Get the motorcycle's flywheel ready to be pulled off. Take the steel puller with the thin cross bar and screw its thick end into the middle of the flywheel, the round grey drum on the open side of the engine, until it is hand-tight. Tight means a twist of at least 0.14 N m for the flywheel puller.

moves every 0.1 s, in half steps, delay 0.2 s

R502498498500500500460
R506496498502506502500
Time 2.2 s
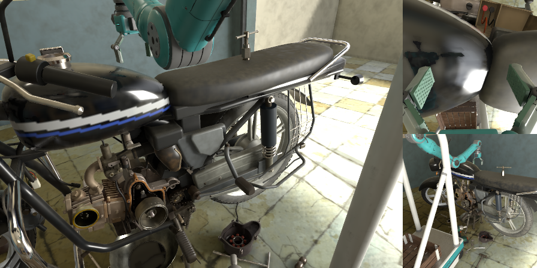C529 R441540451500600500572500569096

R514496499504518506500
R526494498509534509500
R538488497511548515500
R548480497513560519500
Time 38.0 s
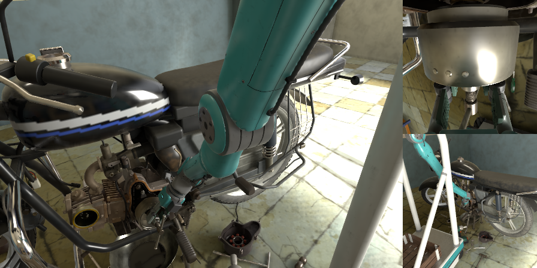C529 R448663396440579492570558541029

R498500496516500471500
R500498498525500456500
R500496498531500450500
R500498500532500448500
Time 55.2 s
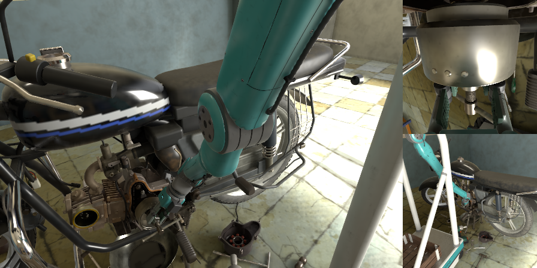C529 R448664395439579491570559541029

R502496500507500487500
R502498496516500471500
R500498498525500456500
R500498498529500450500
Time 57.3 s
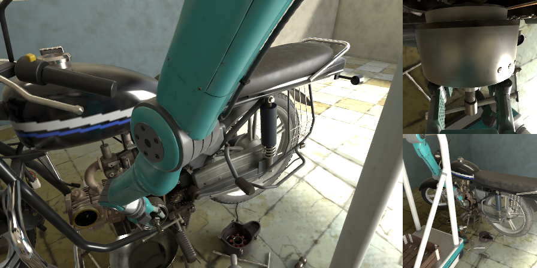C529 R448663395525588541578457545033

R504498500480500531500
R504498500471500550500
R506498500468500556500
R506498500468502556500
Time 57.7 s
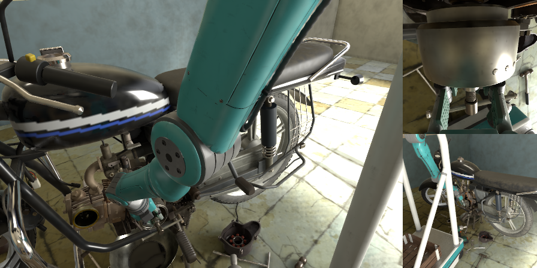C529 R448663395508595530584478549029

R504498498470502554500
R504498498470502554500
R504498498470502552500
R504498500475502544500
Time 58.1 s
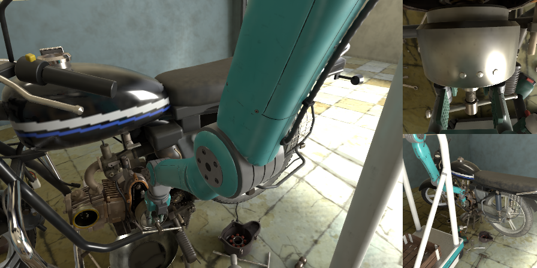C529 R448664395466594506583527548029

R502498500482500531500
R502496498489500517500
R502496498
hold
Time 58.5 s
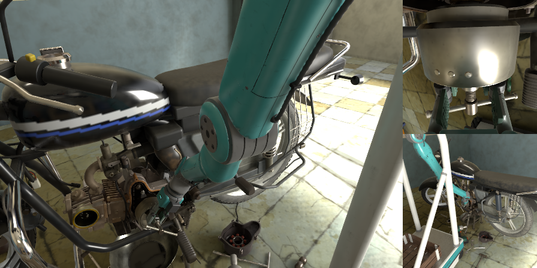C529 R448664395440580492571558541029

hold
R502496498500500500512
hold
R502496500502500496500
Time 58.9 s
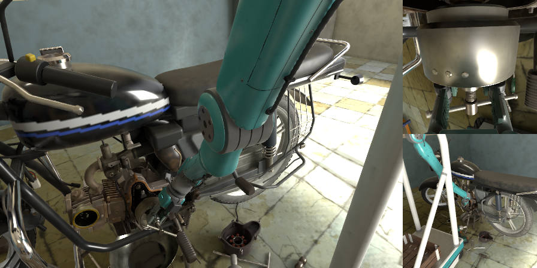C529 R448664395439579491570558541029

R502498500507500487500
R500498496516500471500
R500498498525500456500
R500498498530500448500
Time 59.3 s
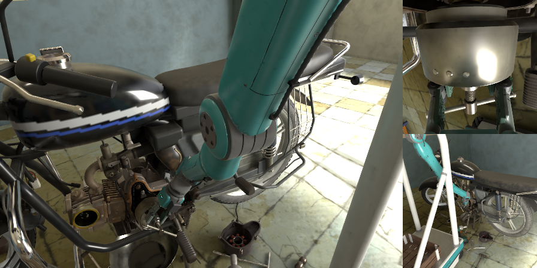C529 R448664395446584494574551543041

R500496500532500446500
R500496500534500445500
R500498500536500443500
R498498500536502439500
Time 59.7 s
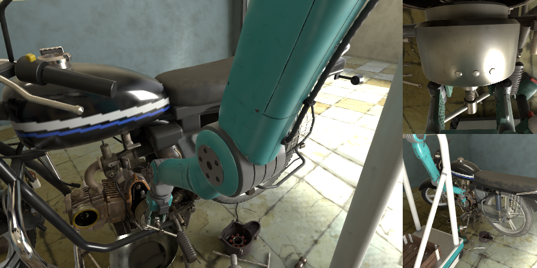C529 R448664395482597515586508550041

R498496500531502450500
R500494500522500464500
R502496498511500479500
hold
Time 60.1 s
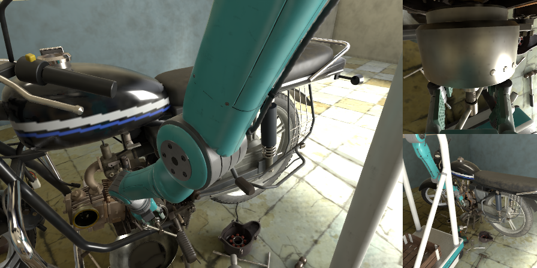C529 R448664395520590538581463546041

hold
hold
hold
R502498500
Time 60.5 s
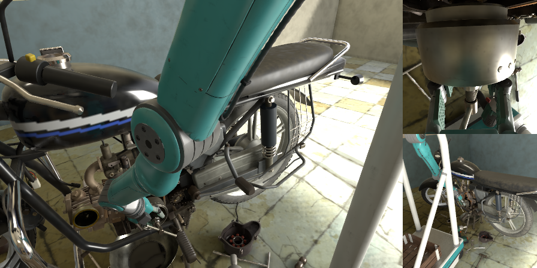C529 R448663395525588541578457545041

R502498500500500500460
hold
hold
R502496498498500502500
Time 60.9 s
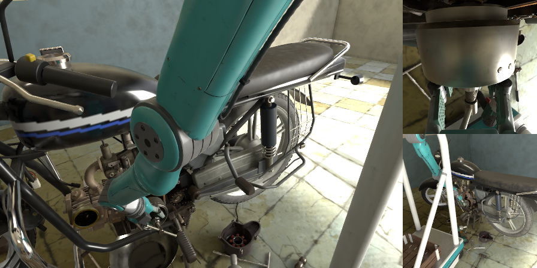C529 R448663395525588541578457545041

R502498498498500504500
R500498500495500508500
R502498500487500521500
R504498498479500540500
R504498498472500552500
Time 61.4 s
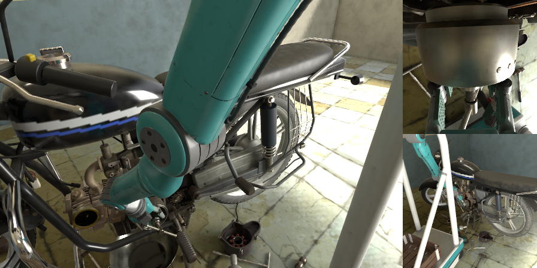C529 R448663395521591537581463546041

R504496502468500556500
R504496502468500556500
R502496502470500556500
R502498500468502556500
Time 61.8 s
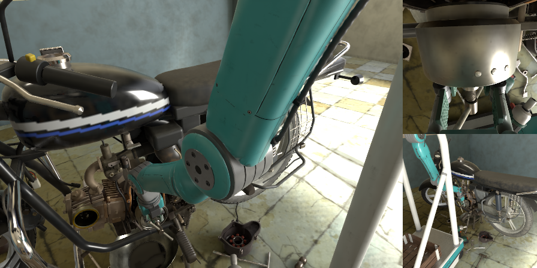C529 R448664395483597515586507550030

R502496502470502552500
R502496502477502540500
R502496502486500525500
hold
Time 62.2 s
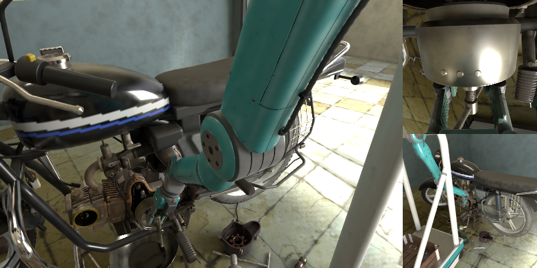C529 R448664395445584495574551543030

R502494502498500502500
hold
hold
R500496500500500500500
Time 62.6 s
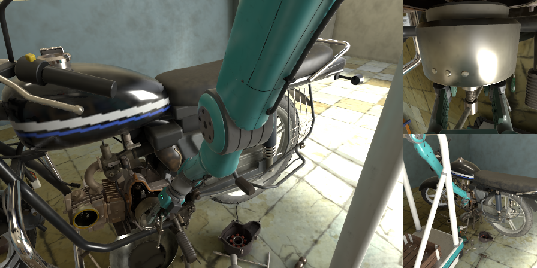C529 R448664395440579491570558541030

hold
hold
R502496500
hold
hold
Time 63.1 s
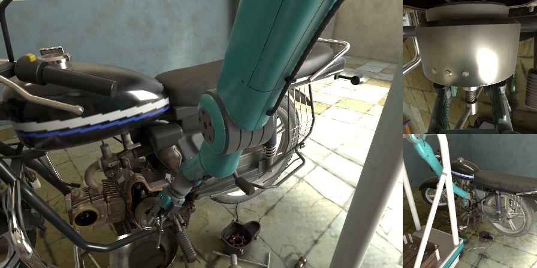C529 R448664395440579491571558541030

R500496500
hold
R500496500500500500511
hold
R502496502500500502500
R502494502
R502494502500500500500
R502498498504500496500
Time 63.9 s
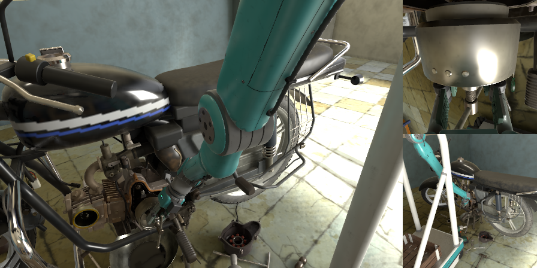C529 R448664395440579491571558541031

R502498498505500490500
R500498498507500487500
R500496500509500487500
R500496500507500489500
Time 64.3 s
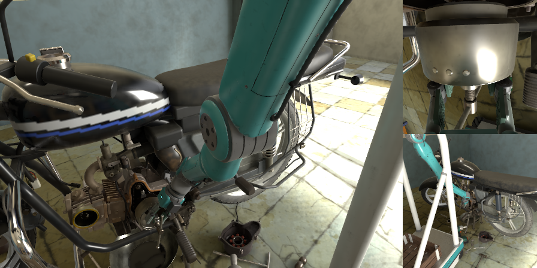C529 R448663396444583493573553542041

R500498498504500494500
hold
hold
hold
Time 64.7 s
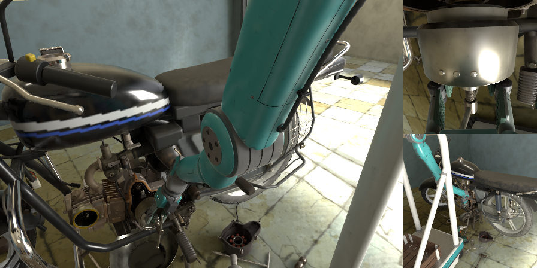C529 R448663395450586497577546544041

hold
hold
R500498498
R498498498
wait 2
R502496498502500500460
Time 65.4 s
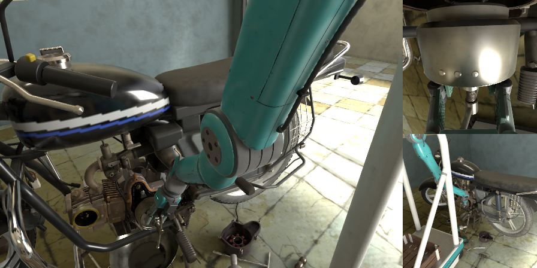C529 R448664395450586497577546544041

hold
R500498498500500500500
hold
hold
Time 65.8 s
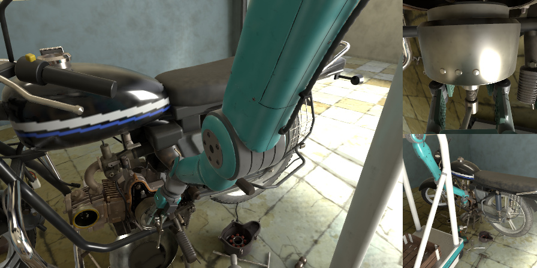C529 R448663395450586497577546544029

hold
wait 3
R500498500498500502500
hold
R500498500496500506500
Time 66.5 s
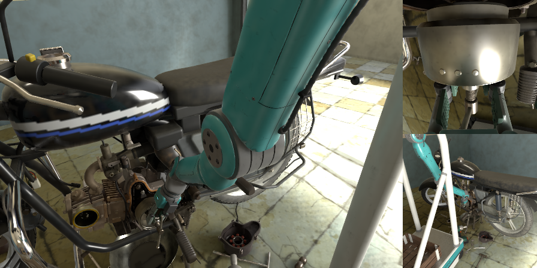C529 R448663395450586497577546544029

R500498500493500511500
R500498500491500513500
R500498500491500515500
R500498500493500511500
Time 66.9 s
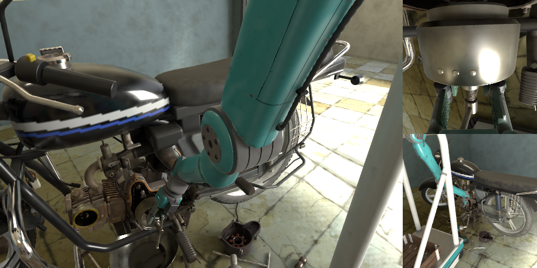C529 R448663395445583495574552543029

R500498500496500506500
R500496500498500504500
hold
hold
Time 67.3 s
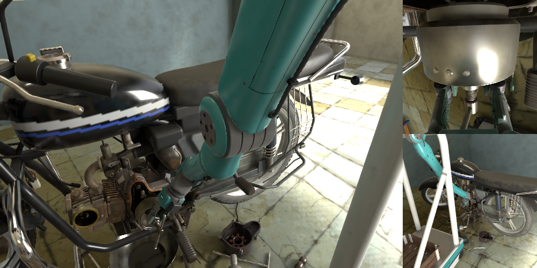C529 R448664395440579491571558541029

R500496500500500500500
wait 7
R500498500500500500512
hold
R500498500502500496500
R500498498507500489500
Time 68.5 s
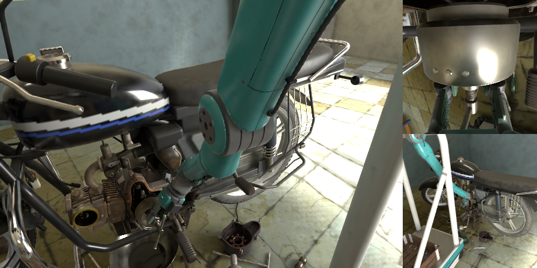C529 R448664395440579491570558541030

R500498494516500473500
R500498496525500456500
R500498498530502448500
R500498500532502446500
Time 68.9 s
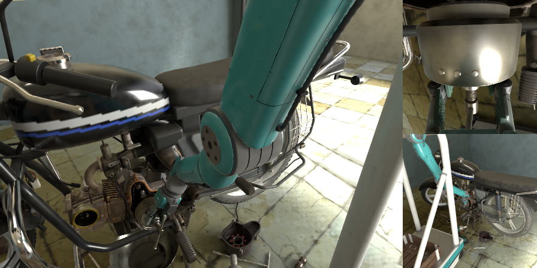C529 R448664395457590501580538547041

R500496500532500446500
R500496500534500443500
R500498500536500441500
R500498500529500452500
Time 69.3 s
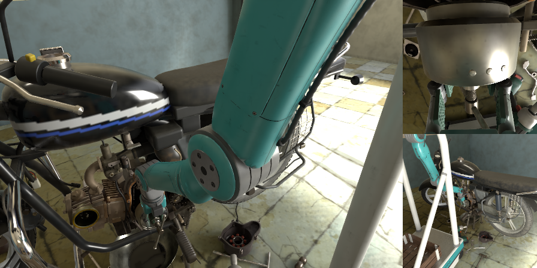C529 R448664395498597524586490550041

R500494500520500467500
R502496500511500481500
hold
hold
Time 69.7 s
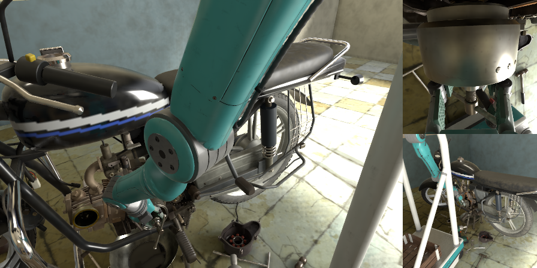C529 R447663395523589540579459546041

hold
R500496498498500500460
hold
hold
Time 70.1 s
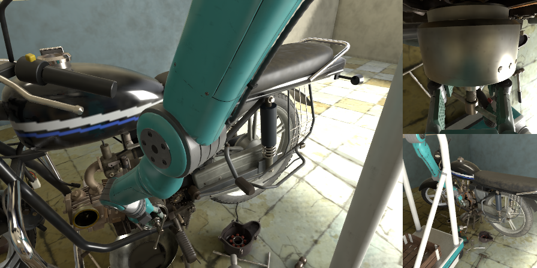C529 R447663395523589539579459546041

R502498500500502504500
R500500500497500508500
R500500500491500515500
R502500500480500533500
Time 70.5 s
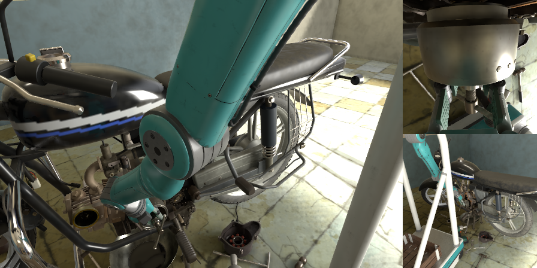C529 R448663395521590538580462546029

R502500500470500552500
R502500500466500559500
R502500500468502556500
R502500498468502556500
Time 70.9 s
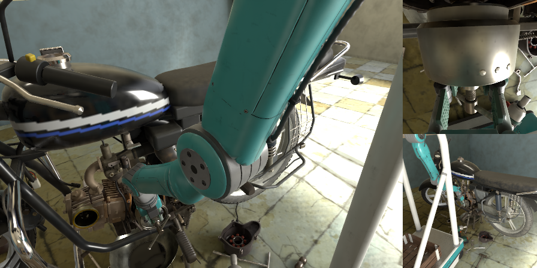C529 R448663395489598519586500550029

R500500498468502556500
R500500498470502552500
R500500498477502540500
R500498498486502525500
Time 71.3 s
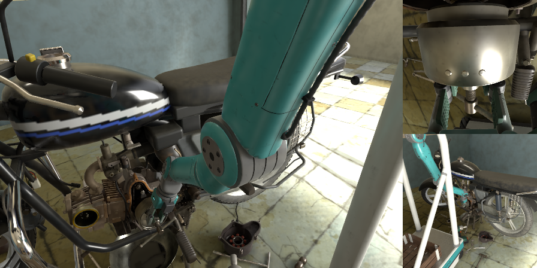C529 R448663395449586497576547544029

R498498498493500513500
hold
R498498498498500502500
hold
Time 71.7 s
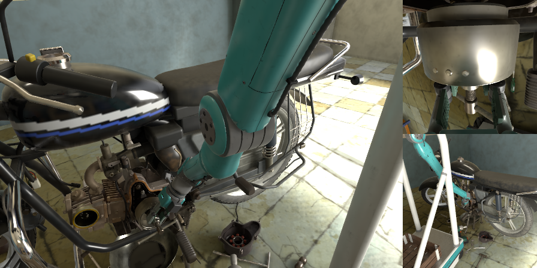C529 R448663395440579491570558541029

hold
R500498500500500500500
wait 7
R500498498500500500512
R498498498
R498498498504500496500
R498498498507500487500
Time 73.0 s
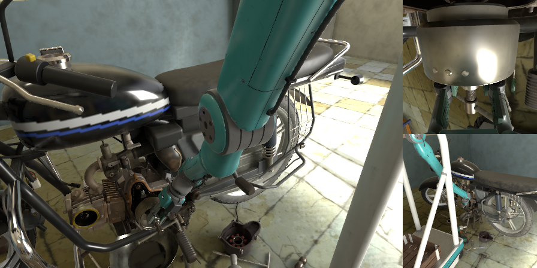C529 R448663395439579491570559541029

R498498498516500471500
R500498498525500454500
R502498498530502448500
R500496500532502446500
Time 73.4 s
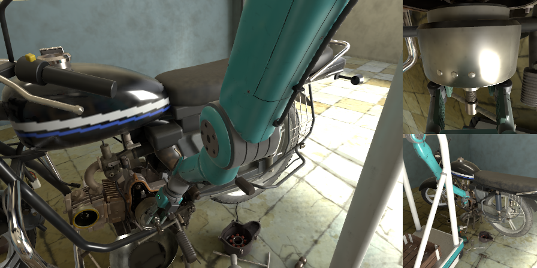C529 R448664395453588498578542545041

R500496498534500445500
R500498500536500443500
R500498500536500439500
R498496500529500450500
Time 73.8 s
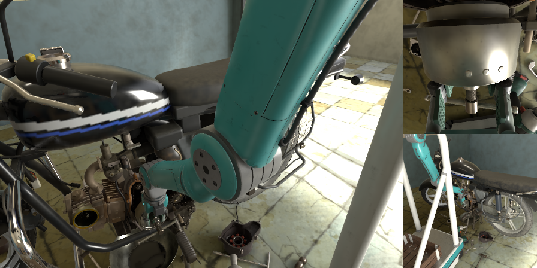C529 R448664395493597522587495550041

R498494500520500465500
R502496500511500479500
hold
hold
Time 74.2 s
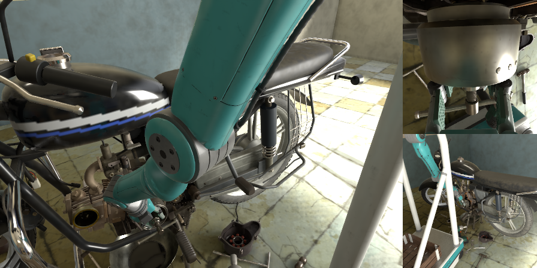C529 R447664395524589540579459545041

hold
hold
R502496498
R502496500
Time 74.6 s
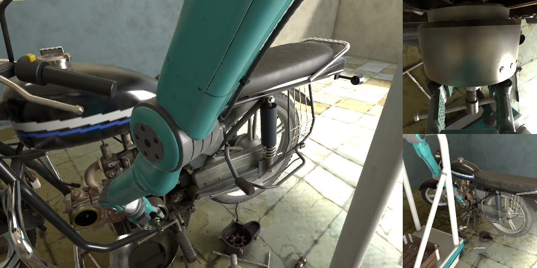C529 R447664395525588540578457545041

hold
hold
R502498500
hold
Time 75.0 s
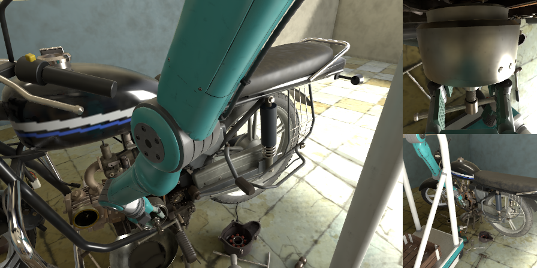C529 R448663395525588540578457545041

R502496500502500500460
hold
hold
R500496500498500502500
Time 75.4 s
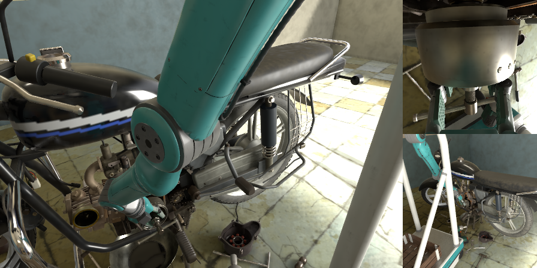C529 R448663395525588541578457545041

hold
R502498500496500506500
R502498500493500513500
R504498500484500529500
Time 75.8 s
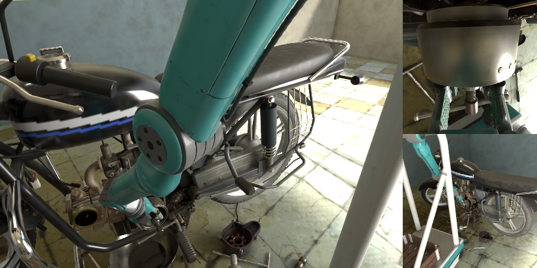C529 R447663395523589539579459546029

R504498500473500548500
R504498500468500556500
R504498500468500556500
R504498500468502556500
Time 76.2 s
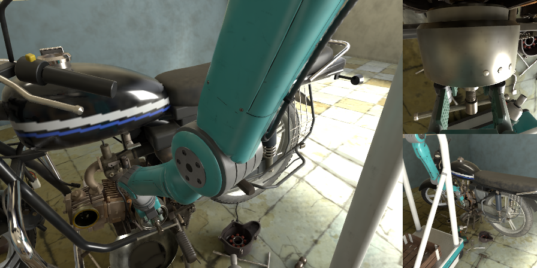C529 R448663395493597522586495550029

R504498500468502556500
R504498498468502556500
R502498500473502546500
R502498500482502531500
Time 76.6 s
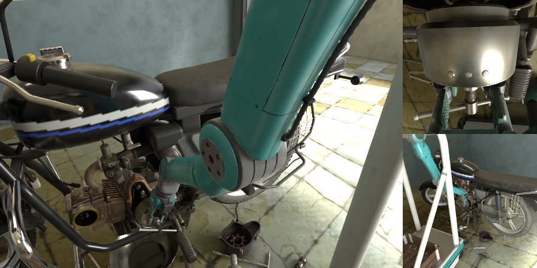C529 R448664395452587498578544545029

R502496500491500517500
hold
hold
R502496498500500500512
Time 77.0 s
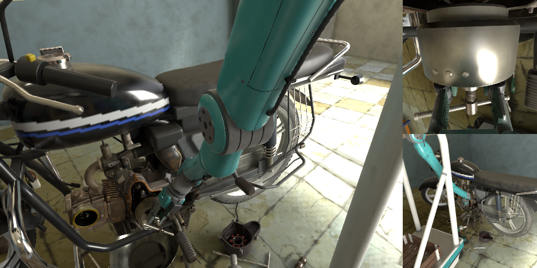C529 R448664395439579491570558541029

hold
R502496500502500496500
R502496500507500487500
R502498498516500471500
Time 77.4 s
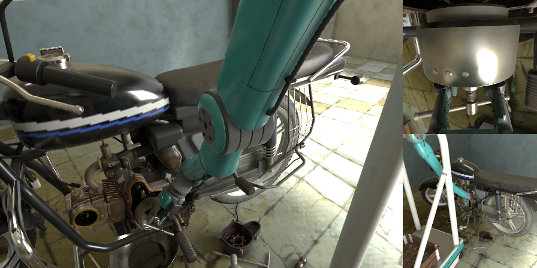C529 R448664395440580492571557541030

R500498496525500456500
R498498498531500450500
R500498500532500448500
R500498500532502446500
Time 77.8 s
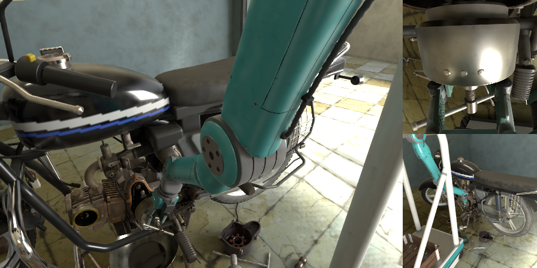C529 R448664395467594506583526548041

R500498500534502441500
R500496500536500439500
R500496498530500448500
R500496500521500462500
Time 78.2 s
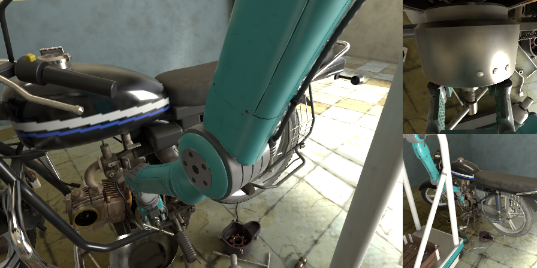C529 R448664395509595531584476548041

R500496500513500479500
hold
hold
hold
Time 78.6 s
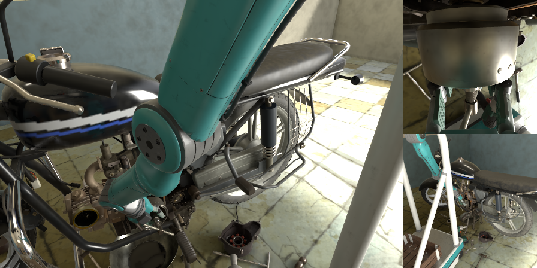C529 R447664395525588541578457545041

R502496500
R502496500500500498460
hold
hold
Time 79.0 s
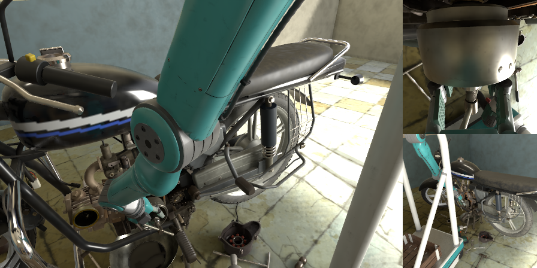C529 R448663395526588541578456545041

R502498498498500502500
R502498498498500504500
R504498500495500508500
R504498500489500519500
